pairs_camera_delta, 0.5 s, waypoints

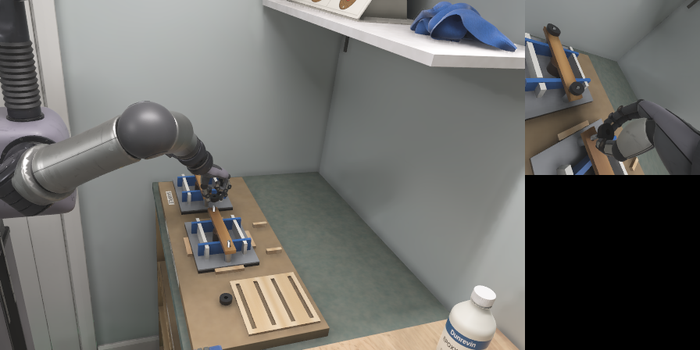R -128 57 1099, -8 89 45, 77 -23 60, 21, tips 13 23 104, 20 57 106, 5 56 105, -9 36 47. Base. Camera 679, 9 -89 -45

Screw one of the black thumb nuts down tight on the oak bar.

position x=-1 y=+5 z=+0 rotation rx=-0.3 ry=-0.1 rz=+0.1 grip=-15 thumb thumb_x=+1 thumb_y=+10 thumb_z=-2 index index_x=-1 index_y=-8 index_z=-2 middle middle_x=+0 middle_y=-3 middle_z=-1 ring ring_x=+0 ring_y=+0 ring_z=+0 | base forward=+0 left=+0 turn_left=+0.0
